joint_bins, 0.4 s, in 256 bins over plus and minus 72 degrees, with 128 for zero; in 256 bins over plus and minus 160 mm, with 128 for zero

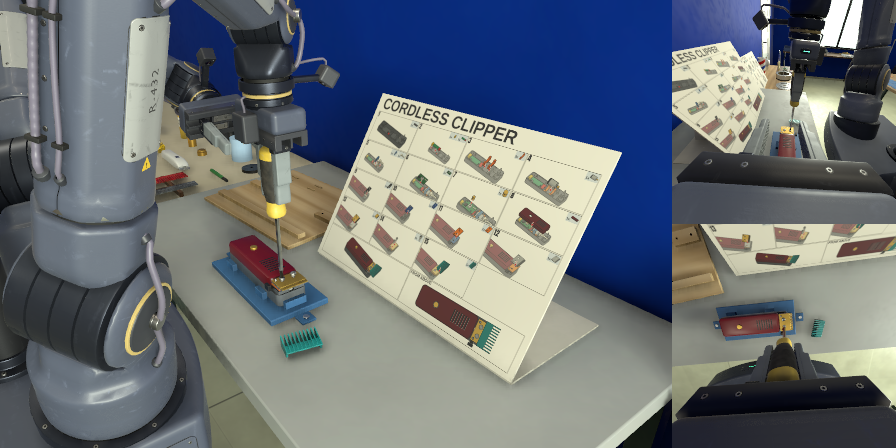R joints -37 14 0 111 -17 69 46, 327 -59 192, 0 0 -100, -1 -100 0, 29. L joints 67 26 61 121 38 60 60, 355 103 214, 0 -97 -26, -100 0 0, 42. Torso joints 533. Base. Camera 17 -665 469, 50 74 -44, 82 -57 -3

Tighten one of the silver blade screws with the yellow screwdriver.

120 128 118 128 130 128 208 27 128 128 128 128 128 128 128 96 128 128 128 128
